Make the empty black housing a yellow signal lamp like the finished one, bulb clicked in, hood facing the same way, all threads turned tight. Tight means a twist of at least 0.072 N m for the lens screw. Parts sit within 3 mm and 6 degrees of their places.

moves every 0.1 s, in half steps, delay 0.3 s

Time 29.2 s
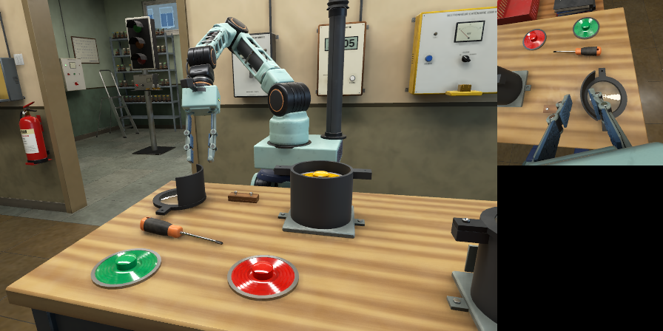C516 R464557455498587451400500504036e482468571

R500536500
R500520500
hold
hold
R500500500502500500474
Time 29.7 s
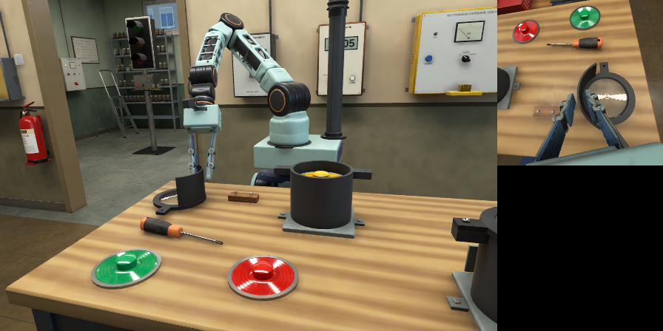C516 R464567455498587451400500504026e480467566

hold
R500500500
hold
hold
hold
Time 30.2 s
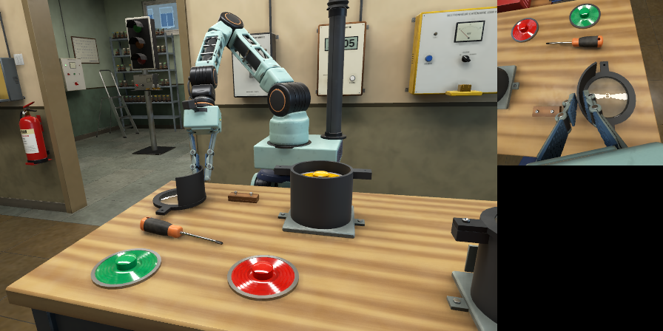C516 R464567455498588452400499504011e480466566

hold
hold
R500472498
R501442494498502502500
R502418480498508502500
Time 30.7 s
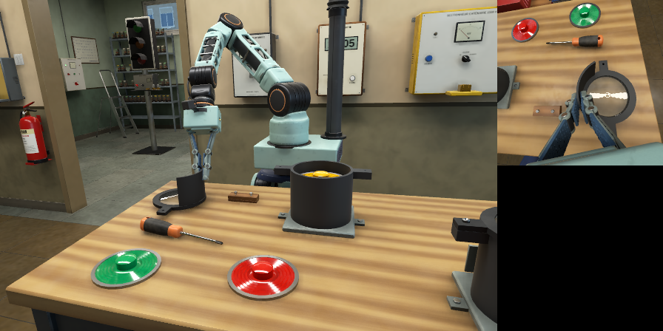C516 R464567455498588452400500504006e479467566

R507408463498514502500e527468483
R509410443498520502500e528452459
R512414431498524502500
R519422422498528502500
R527428419498532504500
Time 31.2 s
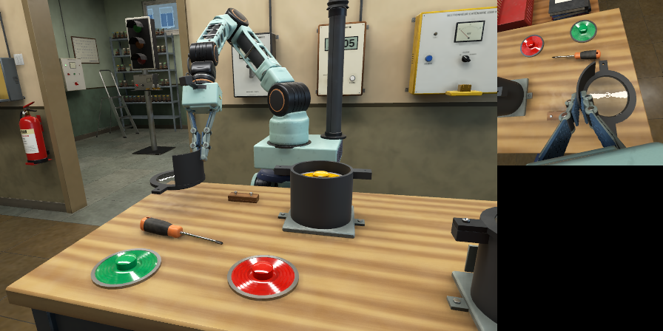C516 R465548447494588453401501515006e485460563

R541442418498534504500
R550456415496538502500
R561472416496540502500
R571484419498542502500
R579492424500544502500
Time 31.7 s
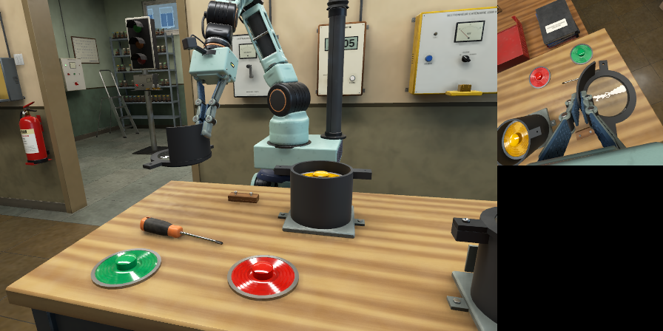C516 R473532427481588457409501542006e497445543

R582498430500544502500
R587498442498544504500
R592496451498546504500
R597496463500548502500e620528425
R602496470500548500500
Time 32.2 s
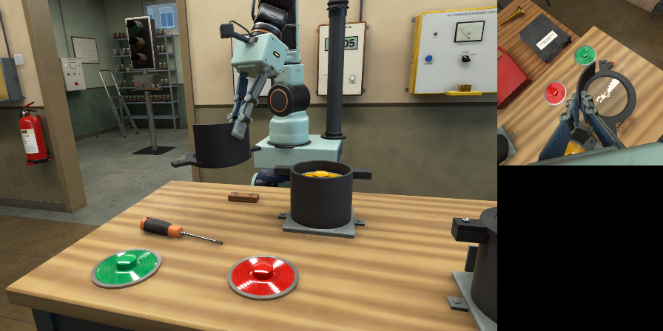C516 R496530405463588470438501579006e531436508

R599494485498546502500
R593496501500548502500
R584496516500544502500e562532474
R573496525500540502500e543524486
R547502526500528500500
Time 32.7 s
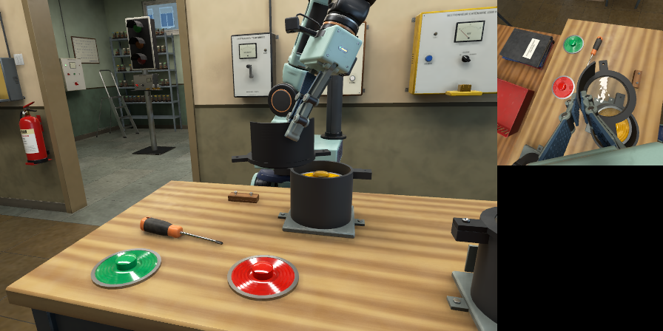C516 R520530399454588488477501597006e555444493

R526512516502516500500
R507508507
R500500504504502500500
hold
hold
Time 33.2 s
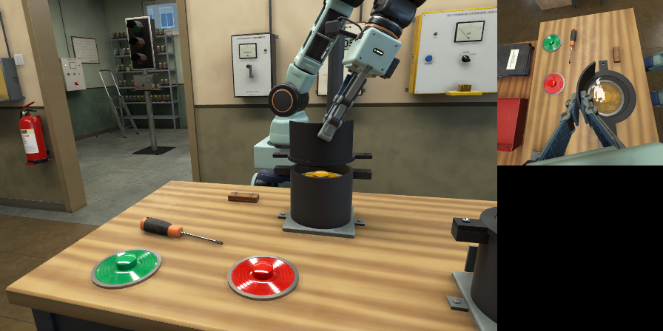C516 R535532403452588500504502600006e567450489

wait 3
R500496502
hold
R500496502504500502500
hold
R500496500502500500500
R500498502
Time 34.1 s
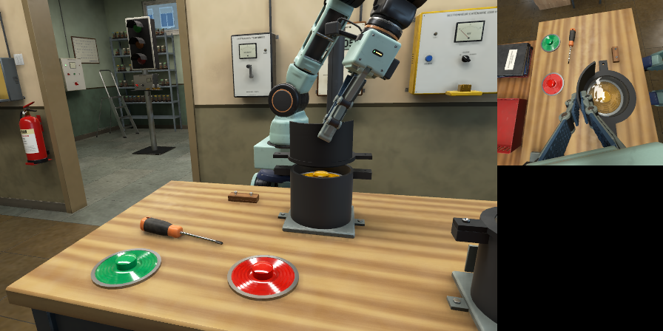C516 R534532403452588501505502600006e567451489

R500502502502502500500
R500506502502504502500
R500506500
R498506502502502502500
R498506502502504500500
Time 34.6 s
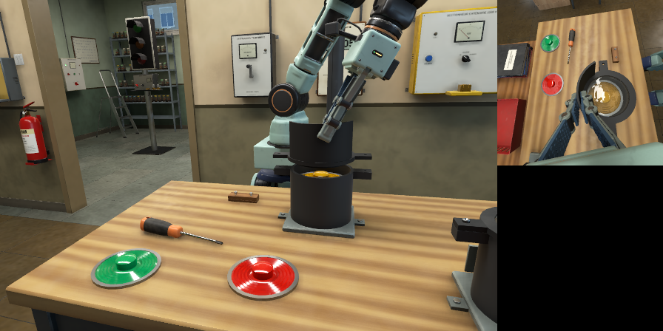C516 R534532404452588501505502600006e568451489

R500506502
R502506500
R502506502
R500506502
R500506502
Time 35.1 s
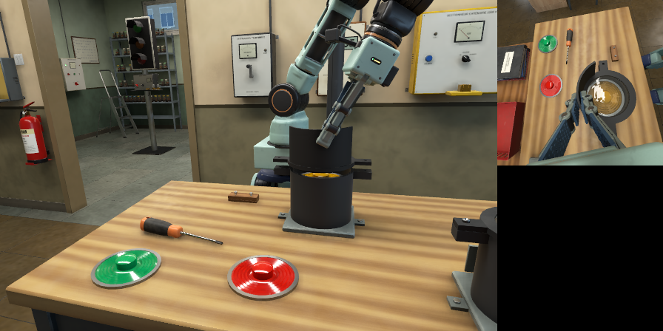C516 R534535404451587502508502600006e569452487

R500508500
R500508500
R500506502
R500504502
R500496500
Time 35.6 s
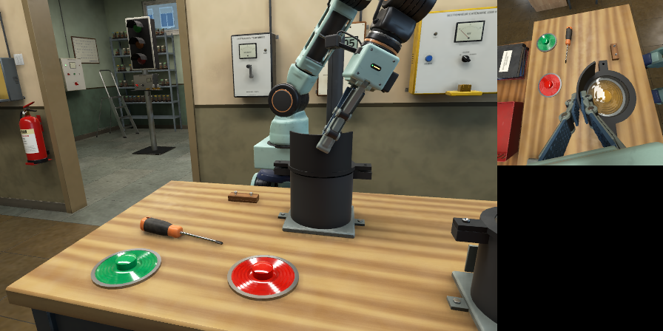C516 R534538404451587502508502600006e570453486

hold
R500496502502500500500
hold
hold
hold
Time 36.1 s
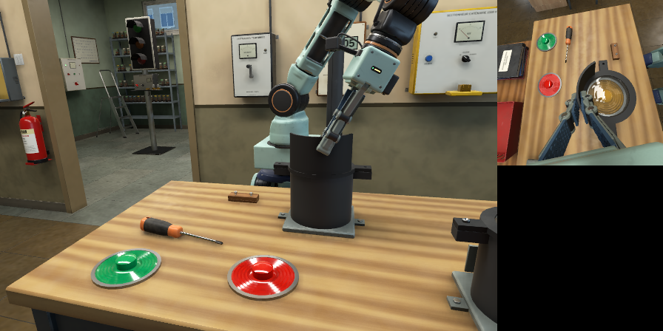C516 R534538403451587503508502600006e570453486

R500498502
R498502502500500500520
hold
R500502502
hold
hold
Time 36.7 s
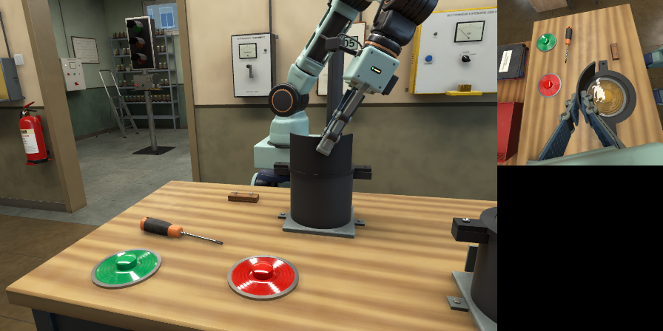C516 R534538404451587502508502600011e571453487

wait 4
R500502498
hold
R502500500
hold
hold
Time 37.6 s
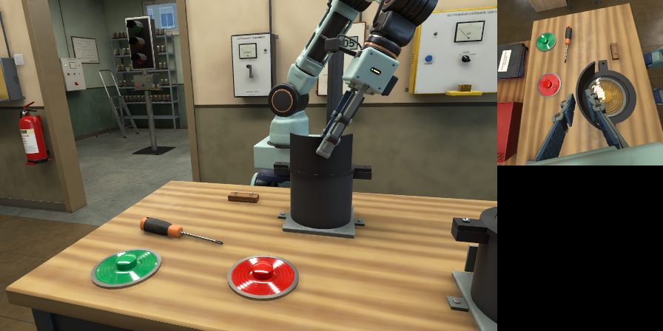C516 R534539404451587503508502600026e571453486

R498474500
R496448502502496500500
R493436509508484495500
R488440517513472489500e446464525
R475456532519458484500e425454537
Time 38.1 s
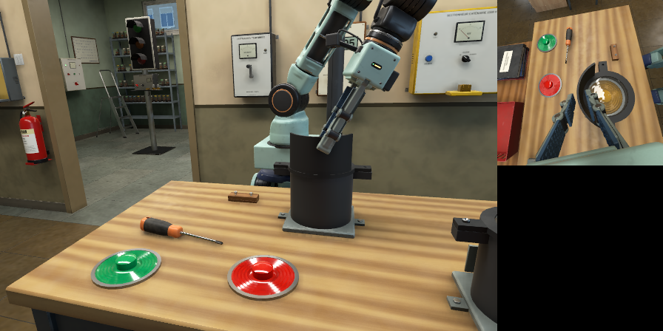C516 R534535404451587503508501600026e570453487

R460476548522448482500e410452549
R448490565522442482500e389452564
R435496580522438480500
R430500591520434478500
R430502591518434480500
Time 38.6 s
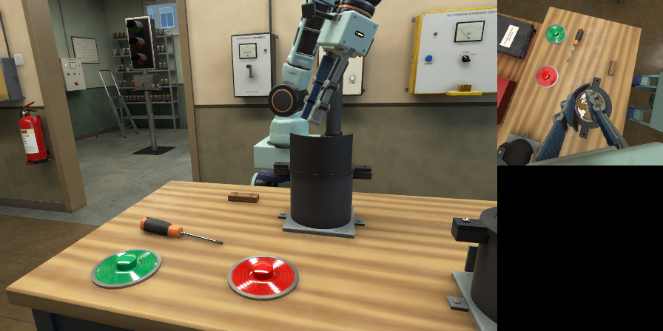C516 R527523412462593501471488595026e554442497

R428504593516434480500e338514589
R430508591514434481500e351532588
R437530580512438481500
R448558565510446483500
R464586546507454487500
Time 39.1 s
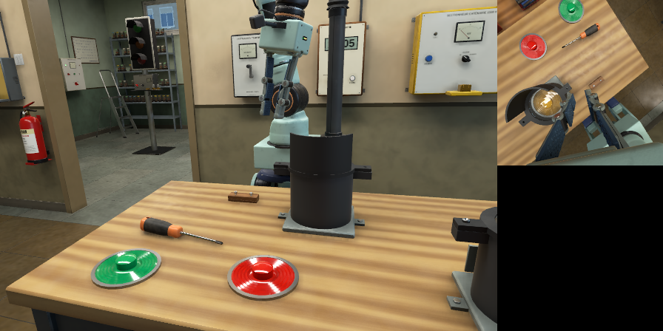C516 R509524437482598498418486556026e512438521

R477602530505464491500
R486612517503470494500
R491614511501476494500
R493604509499480494500
R495590507500484496500
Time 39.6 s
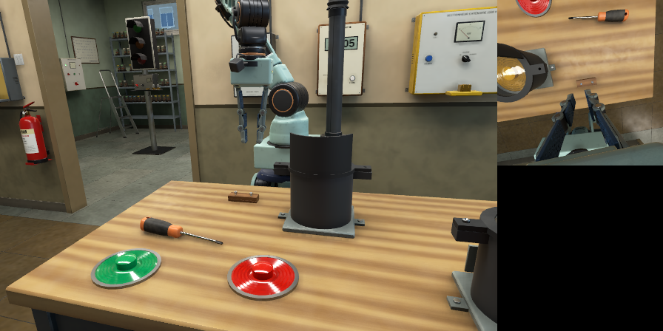C516 R497548451496600500401496510026e483449533

R496568504
R498546502498498500500
R500522500
hold
hold
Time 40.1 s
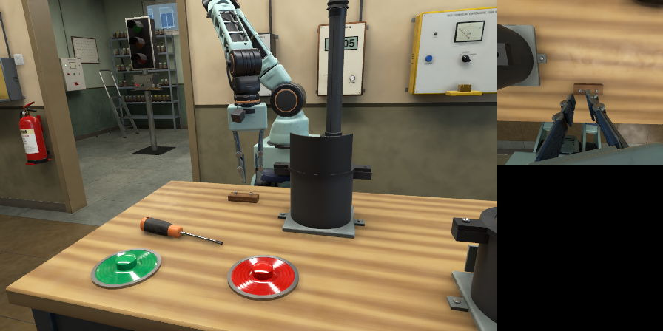C516 R496569453500600501400500498026e478452525

hold
R500516498500500500497
R500530496500500500493
R500530496
R500524500
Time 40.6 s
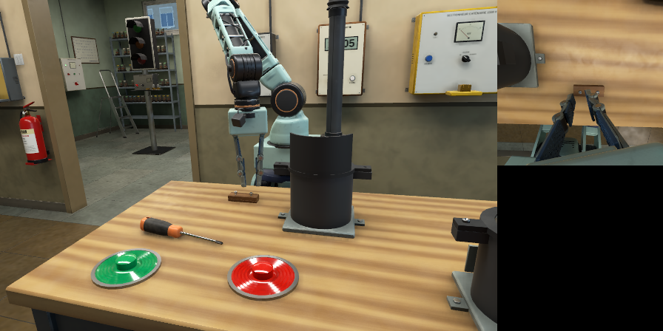C516 R496571453500600500400500498026e477452524

R500514500
hold
hold
R498498500500500500481
hold
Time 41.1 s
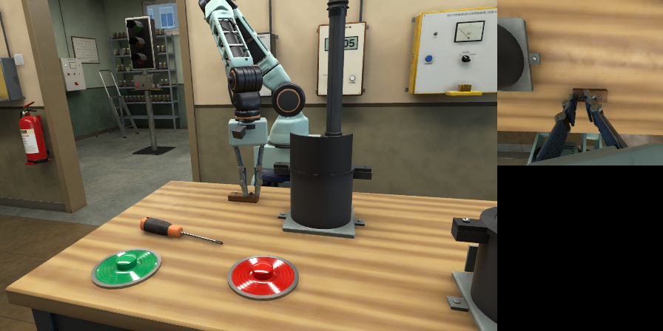C516 R496577452500600500400500498019e476453519

R500500500
hold
hold
hold
hold
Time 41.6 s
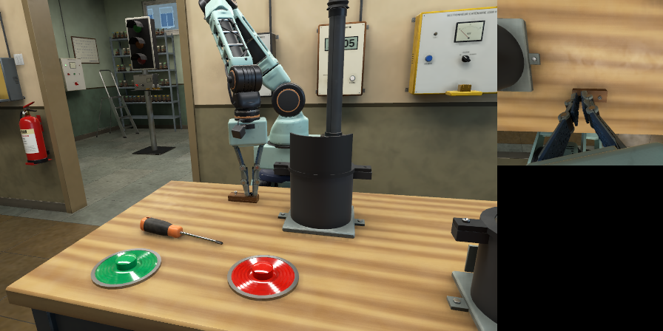C516 R496577452500600500400500498008e476453519

hold
R502474498500496500500
R504448496500486500500e503500532
R507438491500472500500e491508531
R509440487500458500500
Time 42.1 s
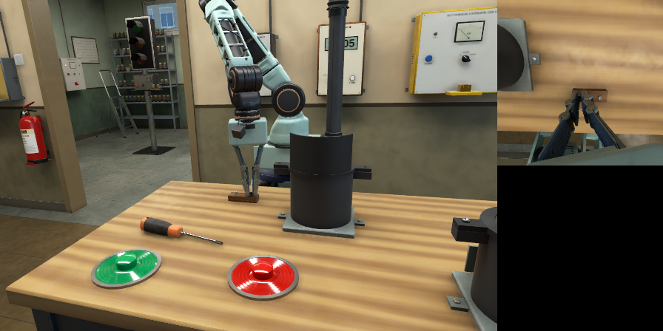C516 R496575452500600500400500497007e476452520

R510436483502442500500
R514430481502434498500
R514430477500428498500
R514438477500426500500
R516454478500426500500
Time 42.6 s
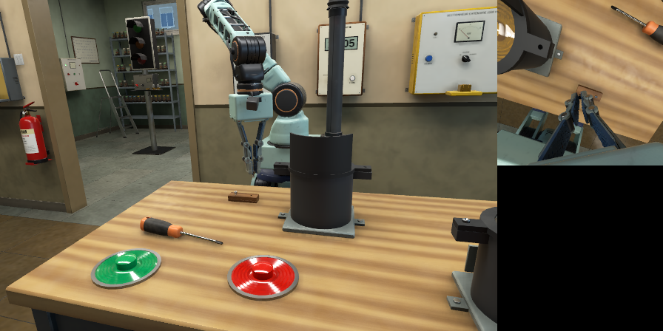C516 R498559449499600500408499461007e473455526

R516468478500426500500
R516482476500424500500e462538457
R516494476500424500500e463542451
R514500477500426500500
R516500476500426500500
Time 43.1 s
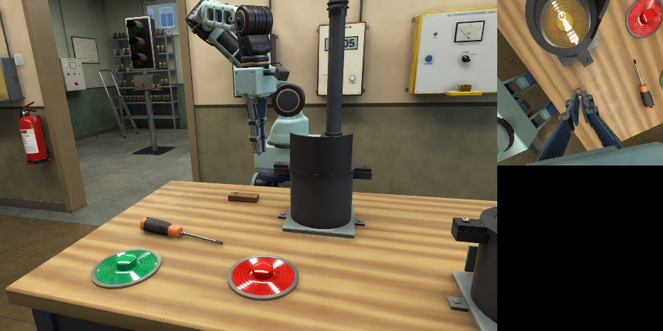C516 R502546443500600500455500411007e464463522

R516500476500424500500
R516500476498426500500
R516496478498428500500
R516490478500426500500e484538455
R514484479500426500500
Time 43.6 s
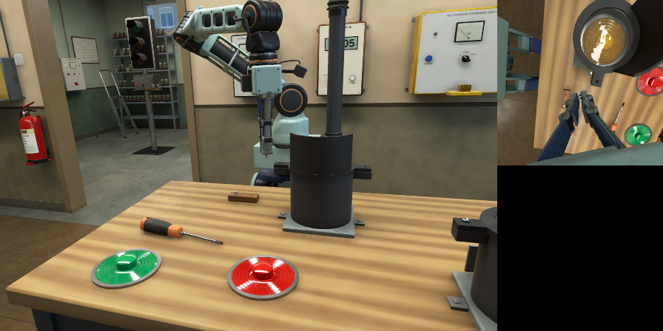C516 R507545436500600501525501403007e456473509

R514482479500428498500
R514480479500430498500
R514480481500436500500
R513482485498446500500
R509490487498458500500e509490489
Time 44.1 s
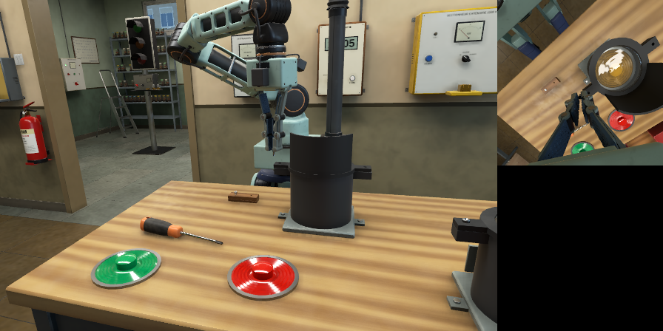C516 R511541429500600500585500447007e453484495

R505506491500472500500e508486497
R504518496500486500500
R500516498
hold
hold
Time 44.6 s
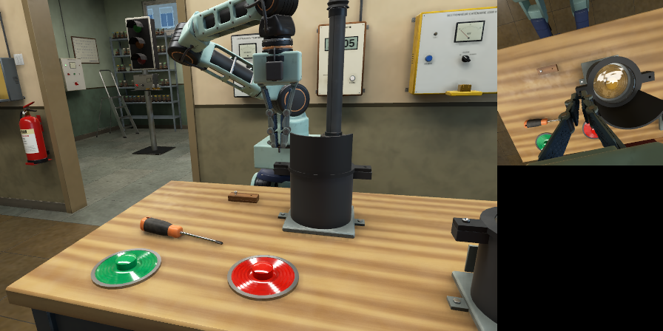C516 R514540427500600501598500478007e455483491

hold
Re507482509
R500500500500498500500e520452524
Re533432535
Re542426538
R500498500e546428538
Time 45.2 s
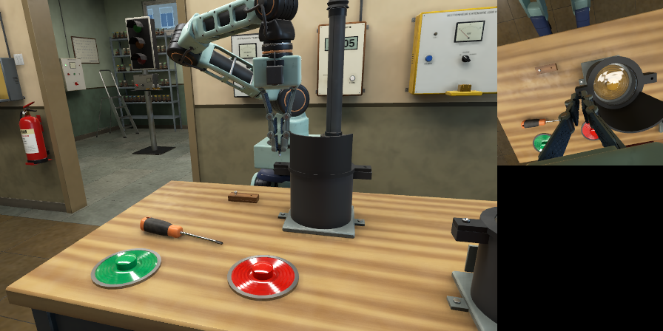C516 R514541426500600500598500479007e456480493

Re551432533
Re555438529
Re559440527
R502498498e563444524
Re566448522
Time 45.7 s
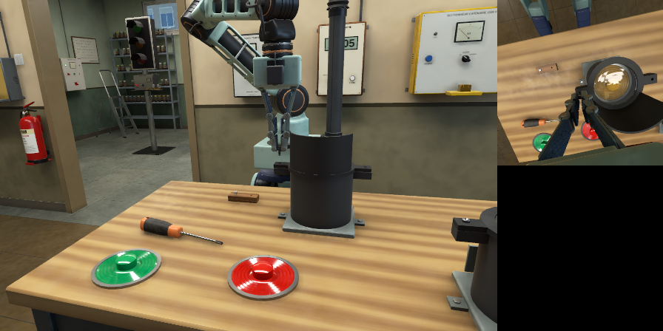C516 R513541426500600501598500480007e470460502

Re568452520
Re570456516
Re592448518
R502498500498502500500e582460513
Re567472508
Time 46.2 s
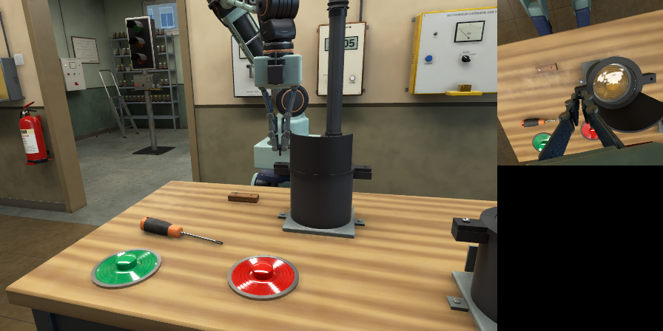C516 R514541426500600500598501480007e482451505

hold
hold
R500500500
hold
hold
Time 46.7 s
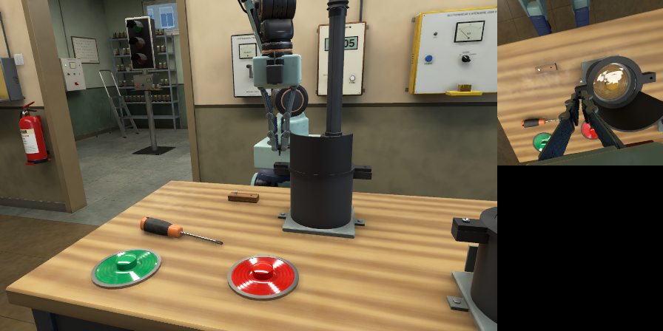C516 R514541426500600500598500479007e500441508

R500512500
R500524500500500502500
R500518500
hold
hold
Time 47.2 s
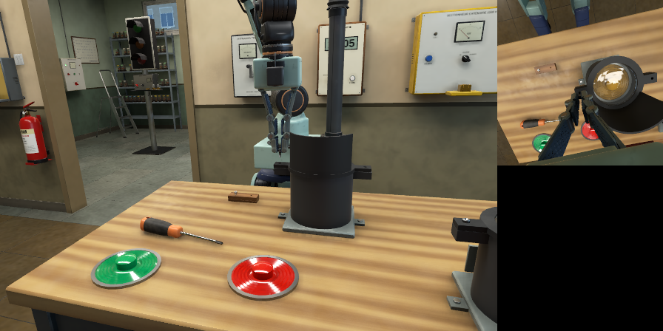C516 R513543426500600500598500479007e500441508

R500500500
R498504500
R498506500
R500508500
R500508500
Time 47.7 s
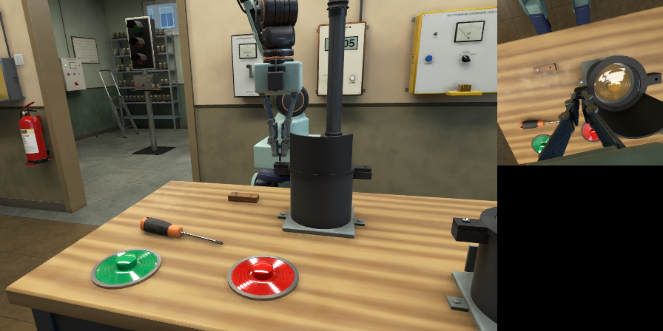C516 R513544426499600500598501479007e500442507

R500510500
R500510500
R500510500
R500508500
R496508502
